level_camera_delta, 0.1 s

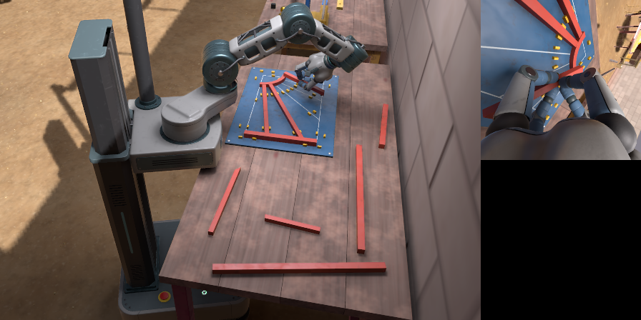R 234 907 1496, -48 72 50, 16 -49 86, 11, tips 0 -20 155, 9 0 150, 0 10 151, -19 0 156. Base. Camera 980, 0 66 75, 100 0 0

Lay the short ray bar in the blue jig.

R500506510501493500489t500517491i486500490m500485490r527497483 B500500500
